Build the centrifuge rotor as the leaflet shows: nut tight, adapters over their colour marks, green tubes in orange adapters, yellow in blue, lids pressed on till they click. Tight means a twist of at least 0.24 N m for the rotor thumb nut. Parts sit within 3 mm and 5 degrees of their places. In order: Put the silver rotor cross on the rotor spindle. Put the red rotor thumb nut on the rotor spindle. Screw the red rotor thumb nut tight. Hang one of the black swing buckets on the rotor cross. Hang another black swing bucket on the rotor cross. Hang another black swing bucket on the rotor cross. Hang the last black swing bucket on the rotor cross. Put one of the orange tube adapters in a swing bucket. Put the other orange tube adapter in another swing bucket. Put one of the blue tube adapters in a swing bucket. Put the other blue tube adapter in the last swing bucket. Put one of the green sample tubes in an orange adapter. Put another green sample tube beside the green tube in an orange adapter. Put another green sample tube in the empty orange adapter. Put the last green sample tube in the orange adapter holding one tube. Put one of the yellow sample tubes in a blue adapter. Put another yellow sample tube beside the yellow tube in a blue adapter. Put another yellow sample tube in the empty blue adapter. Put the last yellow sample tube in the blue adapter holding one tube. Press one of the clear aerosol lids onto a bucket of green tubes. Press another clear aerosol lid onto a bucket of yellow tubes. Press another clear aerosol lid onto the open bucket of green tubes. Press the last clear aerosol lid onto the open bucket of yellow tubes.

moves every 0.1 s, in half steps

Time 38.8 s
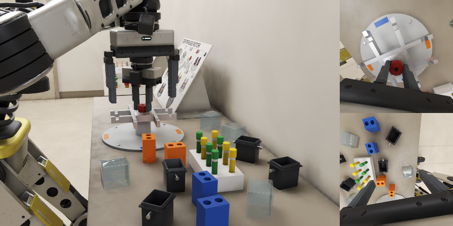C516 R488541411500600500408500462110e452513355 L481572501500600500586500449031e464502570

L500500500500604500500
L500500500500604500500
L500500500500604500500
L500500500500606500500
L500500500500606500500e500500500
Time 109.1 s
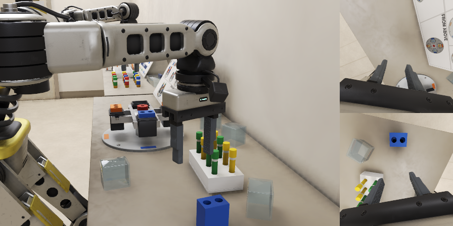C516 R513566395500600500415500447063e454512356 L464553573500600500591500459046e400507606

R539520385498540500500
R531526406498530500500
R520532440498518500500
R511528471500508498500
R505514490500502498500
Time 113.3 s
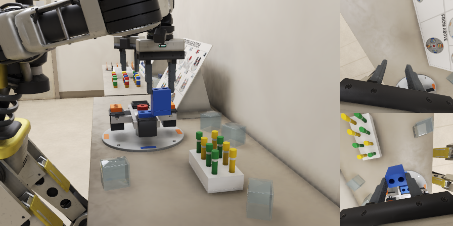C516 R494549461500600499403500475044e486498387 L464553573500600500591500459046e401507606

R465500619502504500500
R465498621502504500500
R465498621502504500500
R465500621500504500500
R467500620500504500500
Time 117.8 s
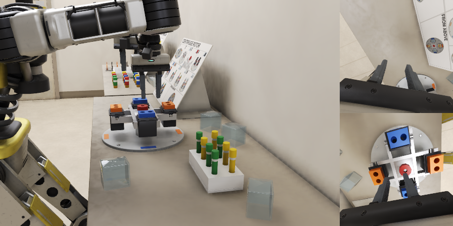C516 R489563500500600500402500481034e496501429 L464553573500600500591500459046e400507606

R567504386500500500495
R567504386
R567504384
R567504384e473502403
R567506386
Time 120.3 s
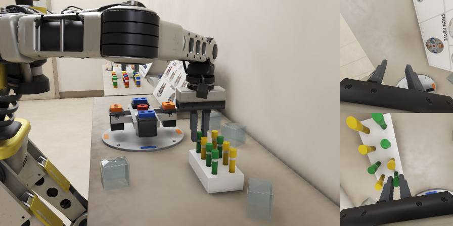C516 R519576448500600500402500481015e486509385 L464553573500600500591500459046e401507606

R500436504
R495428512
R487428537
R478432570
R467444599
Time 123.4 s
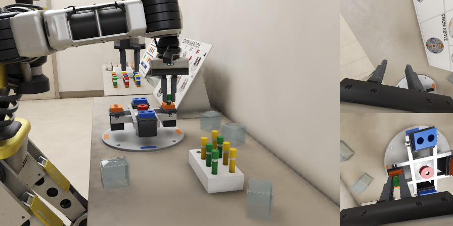C516 R501565502500600500402500481015e496502431 L464553573500600500591500459046e400507606

hold
hold
hold
R500488500
R500464500
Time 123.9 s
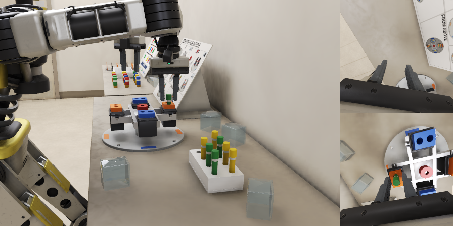C516 R501563502500600500402500481029e496501431 L464553573500600500591500459046e400507606

R503452494
R507462487
R517480465
R532492437
R544502412
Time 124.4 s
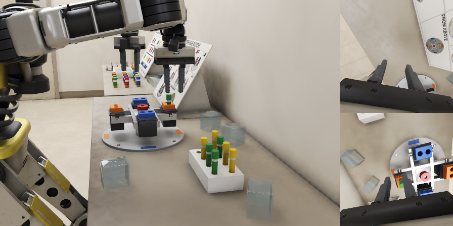C516 R504556495500600500402500481029e495498423 L464553573500600500591500459046e400507606

R550512396
R552518390e488508409
R552518390e482508412
R552516390e478512416
R552518390e475514423
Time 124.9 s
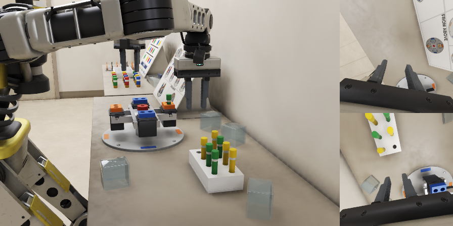C516 R520561462500600500402500481029e492501399 L464553573500600500591500459046e400507606

R552520392
R550522396
R542524413
R529524442
R517518469
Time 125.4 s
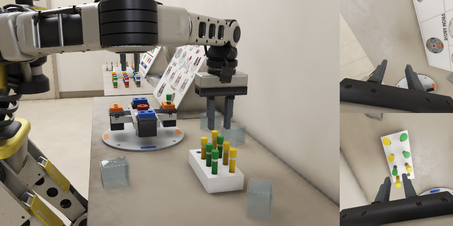C516 R531567440500600500402500481029e486505385 L464553573500600500591500459046e400507606

R507508487
hold
hold
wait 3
R498500502
hold
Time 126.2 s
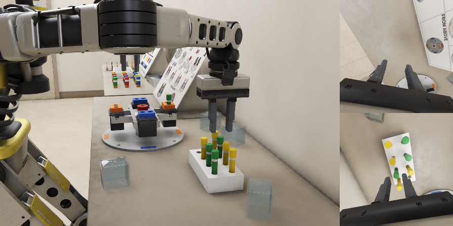C516 R531567440500600500402500481029e486506384 L464553573500600500591500459046e400507606

R500500502
hold
hold
R500518500
R500536500
R500542500
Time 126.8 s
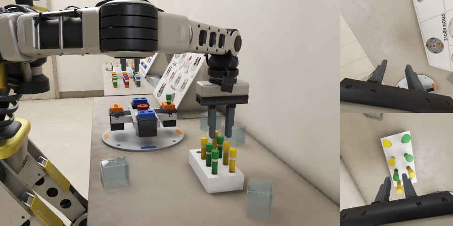C516 R531571440500600500402500481029e486507385 L464553573500600500591500459046e400507606

R500534500
R500522500
R500512500500500500471
hold
hold
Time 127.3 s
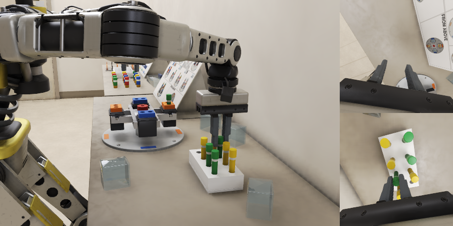C516 R531576440500600500402500481015e486509385 L464553573500600500591500459046e400507606

hold
R500496498
R500474498
R500446500
R500420502e496462500
R497406508
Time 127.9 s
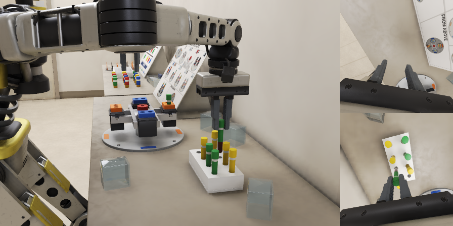C516 R531563440500600500402500481015e485505384 L464553573500600500591500459046e400507606

R490394521
R482390539
R472406562
R462432583
R453464602e520470562
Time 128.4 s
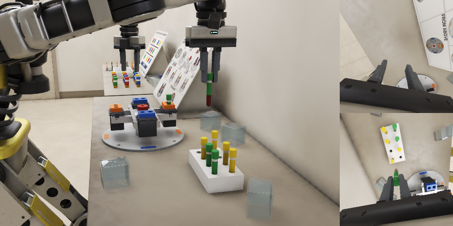C516 R524539456500600500402500481015e487494392 L464553573500600500591500459046e401507606

R447488616e521474574
R445500620
R445504620
R445504621
R445506620
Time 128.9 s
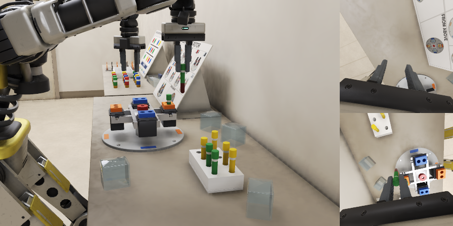C516 R509540488500600499402500481015e493489416 L464553573500600500591500459046e401507606

R447508614
R453512600
R468520569
R483530537
R495540514
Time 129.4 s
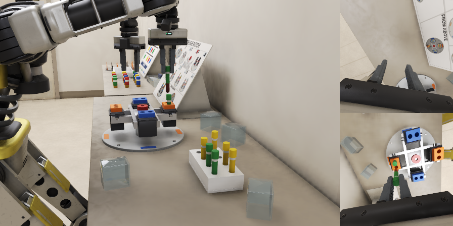C516 R499545508500600500402500481015e492491436 L464553573500600500591500459046e401507606

R500544504
R500530500
hold
hold
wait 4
R502500498
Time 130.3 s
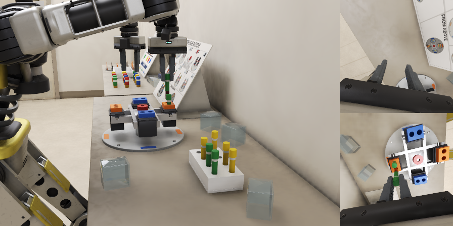C516 R499550508500600500402500481015e493494436 L464553573500600500591500459046e400507606

hold
hold
hold
R498506502
R498512502e500498502
R500520500
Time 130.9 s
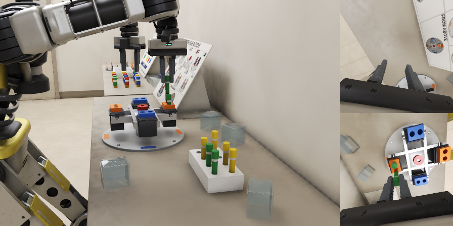C516 R499552508500600500402500481015e493494436 L464553573500600500591500459046e400507606

R500526500
R500538500
R500544500
R500542500
R500538500
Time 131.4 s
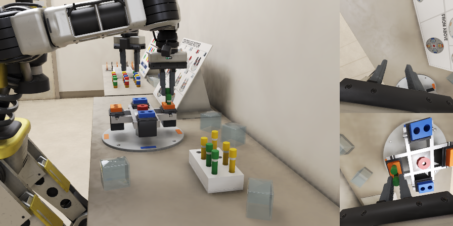C516 R500562508500600500402500481015e494498437 L464553573500600500591500459046e400507606

R500526500
R500516500
hold
hold
hold
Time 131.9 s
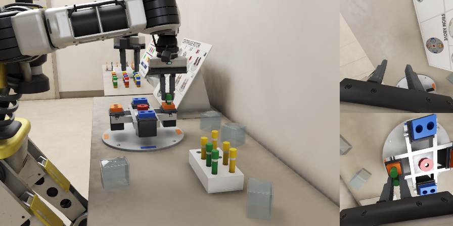C516 R499565508500600500402500481015e495500437 L464553573500600500591500459046e400507606

R500502500500500500515
hold
hold
hold
R500496500
R500474500
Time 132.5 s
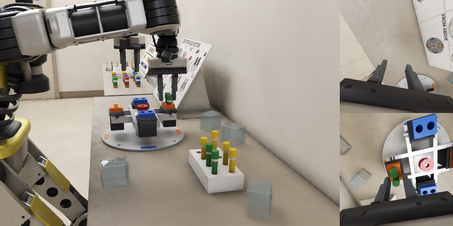C516 R499565508500600500402500481030e495500437 L464553573500600500591500459046e400507606

R500454498
R503454490
R506468476
R517484449
R526498418500500500503
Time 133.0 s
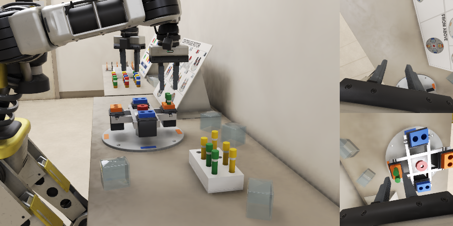C516 R501556502500600500402500481030e495496430 L464553573500600500591500459046e400507606

R532506394
R534512387500500500493
R535514383e486506394
R535516381e477506398
R535514383
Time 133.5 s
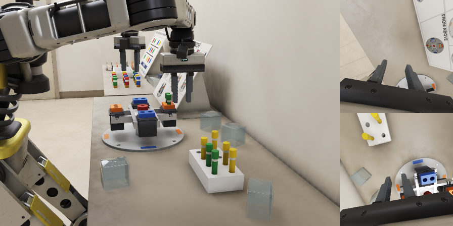C516 R510559472500600501402500481026e492497402 L464553573500600500591500459046e400507606

R535516383
R535516383
R535516383
R532518386
R532520396e461514444
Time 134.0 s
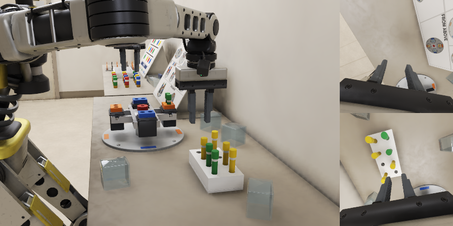C516 R519563443500600501402500481026e481503379 L464553573500600500591500459046e400507606

R523522422e471508463
R514522451
R508514477
hold
hold
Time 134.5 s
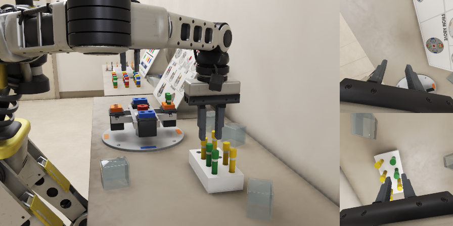C516 R523568428500600500402500481026e477504373 L464553573500600500591500459046e400507606

hold
hold
R498518502
R498534502
R500540502
R500534502
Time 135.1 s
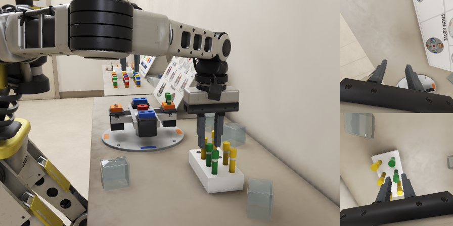C516 R523572428500600500402500481026e478506373 L464553573500600500591500459046e401507606

R500522500
R500510500500500500474
hold
R500500500
hold
